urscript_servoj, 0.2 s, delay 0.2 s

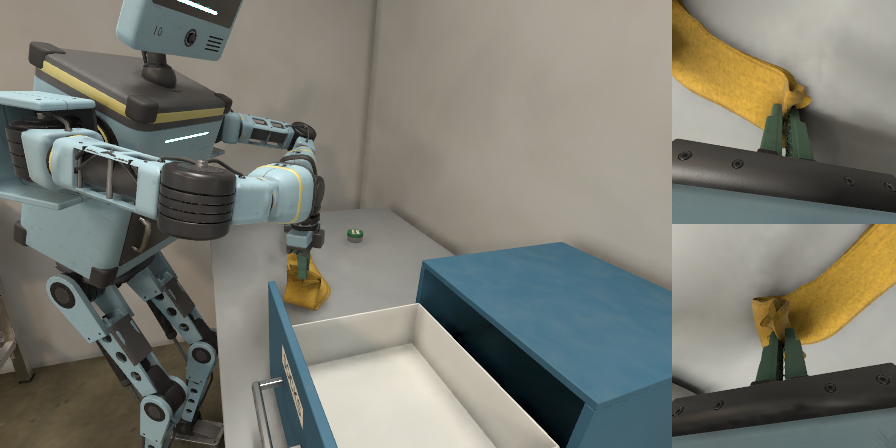R joints 109 18 -100 100 -96 79 -96, 451 -32 76, 0 1 -100, 4 100 1, 5. L joints 102 51 -108 129 -124 55 -55, 387 147 21, 19 -30 -94, -59 73 -35, 6. Torso joints 435. Base. Camera 653 -749 500, -16 92 -37, 98 20 5
servoj([1.9093, 0.3217, -1.7376, 1.7387, -1.6724, 1.3841, -1.6732]) # right
rq_move(244) # right
servoj([1.7751, 0.8951, -1.8874, 2.2442, -2.1602, 0.9684, -0.9668]) # left
rq_move(242) # left
set_torso([0.435])
set_base([0.000, 0.000, 0.0000])

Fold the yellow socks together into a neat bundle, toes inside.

servoj([1.8491, 0.1332, -1.7718, 1.5326, -1.6987, 1.3583, -1.8396]) # right
rq_move(255) # right
servoj([1.7339, 0.9502, -1.8821, 2.2674, -2.2501, 0.8828, -0.9589]) # left
rq_move(245) # left
set_base([0.000, 0.000, -0.0002])
